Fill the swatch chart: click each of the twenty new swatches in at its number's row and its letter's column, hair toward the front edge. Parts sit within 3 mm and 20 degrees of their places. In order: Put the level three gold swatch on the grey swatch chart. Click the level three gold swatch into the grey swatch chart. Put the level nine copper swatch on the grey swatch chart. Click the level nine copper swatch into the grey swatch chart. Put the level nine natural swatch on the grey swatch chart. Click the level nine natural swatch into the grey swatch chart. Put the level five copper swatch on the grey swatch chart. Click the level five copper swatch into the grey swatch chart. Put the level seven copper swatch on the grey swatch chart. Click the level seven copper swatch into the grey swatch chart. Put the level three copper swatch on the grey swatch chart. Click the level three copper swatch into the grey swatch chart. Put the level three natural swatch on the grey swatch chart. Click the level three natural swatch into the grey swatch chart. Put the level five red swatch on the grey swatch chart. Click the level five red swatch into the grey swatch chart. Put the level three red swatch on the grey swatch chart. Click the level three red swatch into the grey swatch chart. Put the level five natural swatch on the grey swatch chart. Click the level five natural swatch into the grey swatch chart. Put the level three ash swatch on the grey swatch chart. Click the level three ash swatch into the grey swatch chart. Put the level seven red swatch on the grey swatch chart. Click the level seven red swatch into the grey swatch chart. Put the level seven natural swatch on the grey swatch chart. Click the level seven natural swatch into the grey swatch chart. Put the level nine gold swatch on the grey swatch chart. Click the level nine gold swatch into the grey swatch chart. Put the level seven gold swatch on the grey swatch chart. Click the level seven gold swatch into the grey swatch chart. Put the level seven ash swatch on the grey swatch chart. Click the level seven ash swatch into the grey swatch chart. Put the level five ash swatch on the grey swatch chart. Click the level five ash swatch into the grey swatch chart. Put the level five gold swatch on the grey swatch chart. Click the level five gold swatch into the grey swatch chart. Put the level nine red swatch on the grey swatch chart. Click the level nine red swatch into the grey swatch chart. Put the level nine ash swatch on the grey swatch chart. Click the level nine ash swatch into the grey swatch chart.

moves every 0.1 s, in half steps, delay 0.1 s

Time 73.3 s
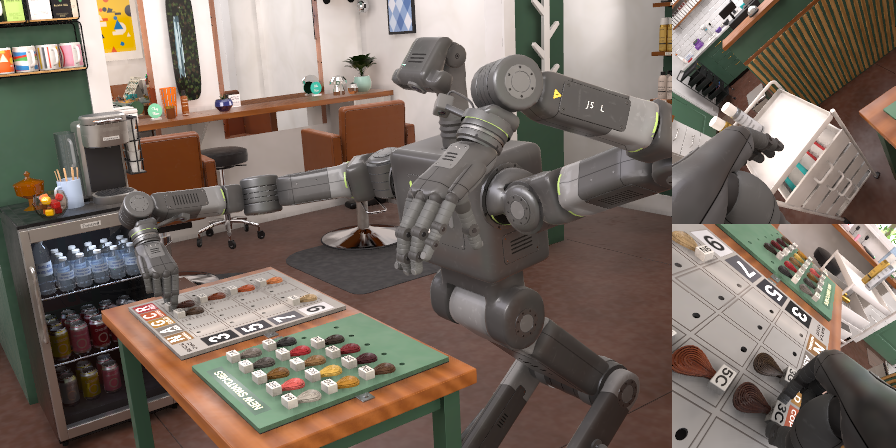C514 R392636628500600500553500415012t516527625i515564626m507545563r490542556l478542551e441592685 L523569471500600500584500554096t515512623i521394624m504394625r487393622l472396602e614548502

R501498503t500498500
R501494503t500498500i500503500
R499486502496500498500t500494500i500507500m500500503r500500503l500499503
R501478498493500497500t500496500m500500505r500499503
R505474489492500494500m499500507r500498507l501498506
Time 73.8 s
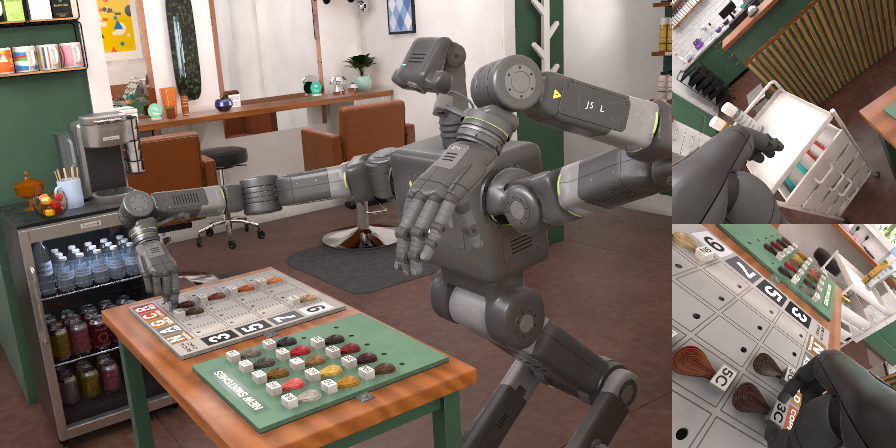C514 R391635628501600499553498415018t515524624i515569626m507545564r490542557l478541552e441592685 L523569471500600500584500554096t515512623i521394624m504394625r487393622l472396602e614548502

R512476479490498493500i500501499m499500506l500499503
R513486475492500494500m500500505
R513496477493500497500m500499504r500500502l500500502
R507508485r500500502
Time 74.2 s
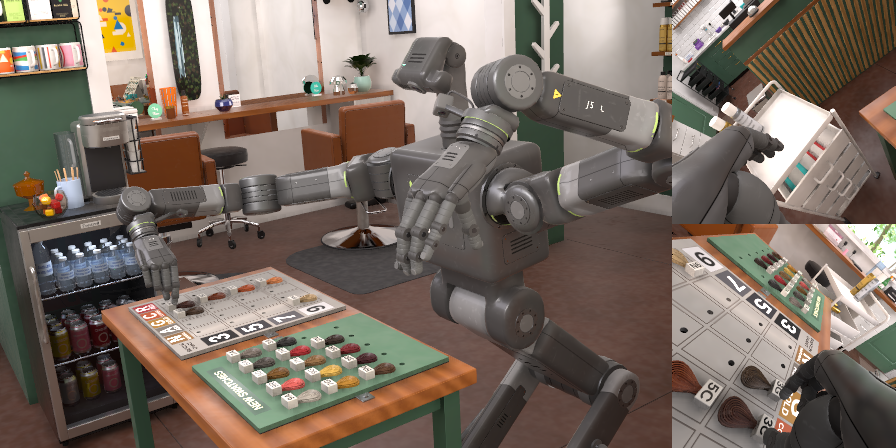C514 R393631624505600493553491416021t515522624i515572625m506544572r490540563l478540556e441592684 L523569471500600500584500554096t515512623i521394624m504394625r487393622l472396602e614548502

R505520494498500499500r500500502
R503530499m500500501r500500502l500500502
R502540501
R501542503
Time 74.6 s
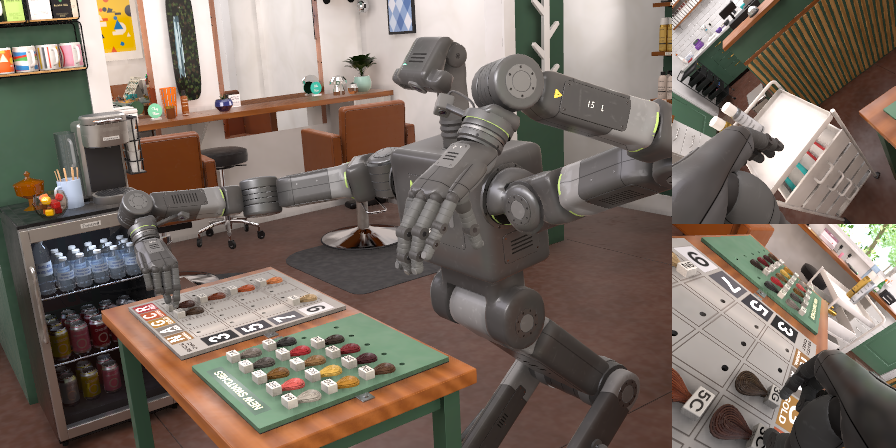C514 R394633622505599491553490416021t515521624i515572625m506543574r490540565l478540558e441593683 L523568471500600500584500554096t515512623i521394624m504394625r487393622l472396602e614548502

Rl501500501
Rt500501501
hold
Rt501501501
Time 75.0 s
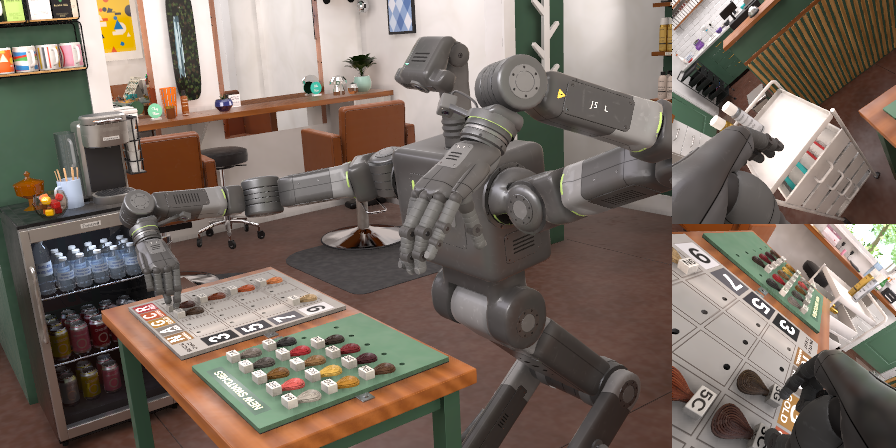C514 R394633623503600492553492415020t515522624i515572625m506543574r490540566l479540560e441593683 L524569471500600500584500554096t515512623i521394624m504394625r487393622l472396602e614548502

R500524500
R500496500t501500502
R506476496
R512466492
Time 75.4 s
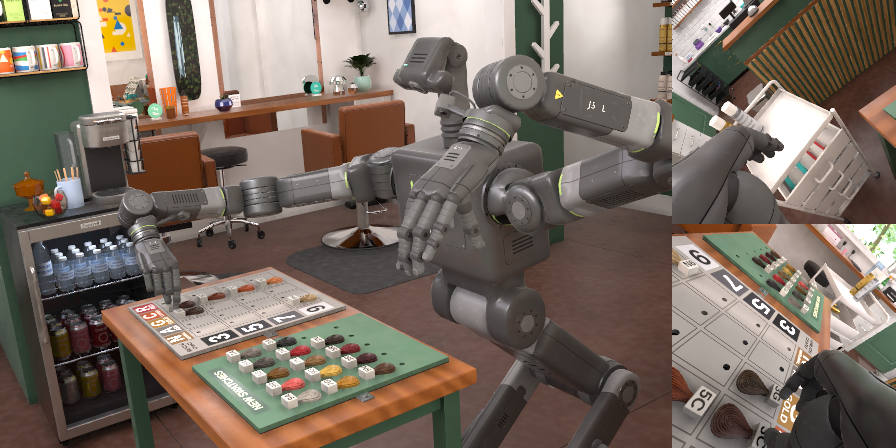C514 R394632622505600493553491416020t515522625i515572625m506543574r490540566l479540560e440593683 L523569471500600500584500554096t515512623i521394624m504394625r487393622l472396602e614549502

R532468482498500499500t500500499
R558478465
R582488445502500501500e510502531
R602496430504500502500e510502526
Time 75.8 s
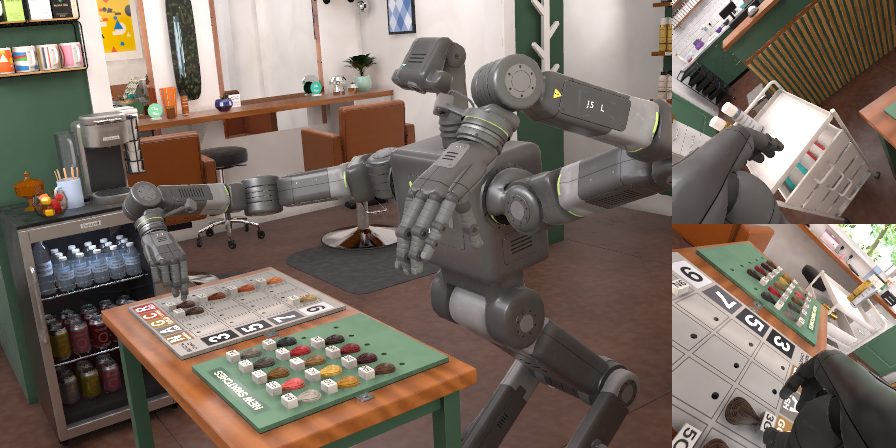C514 R404627615505600493553491416020t515522624i515572625m506543574r490540566l479540560e442593688 L523568471500600500584500554096t515512623i521394624m504394625r487393622l472396602e614549502

R615498420e505504513
R619498418501500503500
R619498418503500503500
R619498418
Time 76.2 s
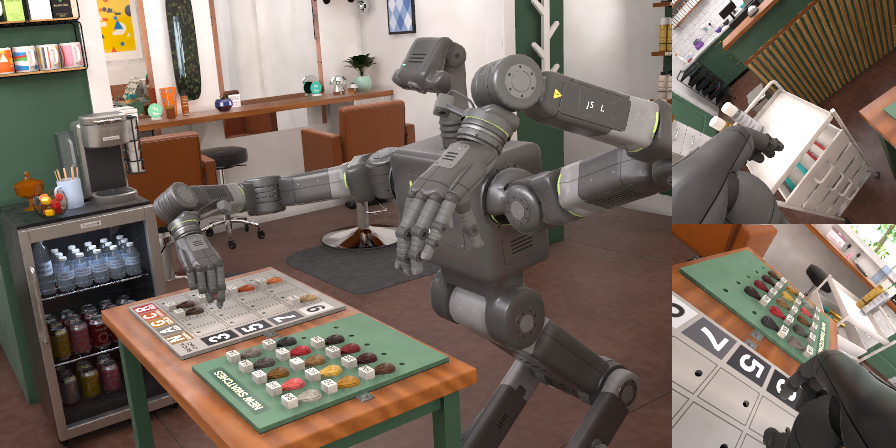C514 R427627599502600495553495416020t515522624i515572625m506543574r490540566l479540560e442594688 L523568471500600500584500554096t515512623i521394624m504394625r487393622l472396602e614548502

R618500419502500501500e490502460
R617500421502500501500
R618498419504500502500
R616498419
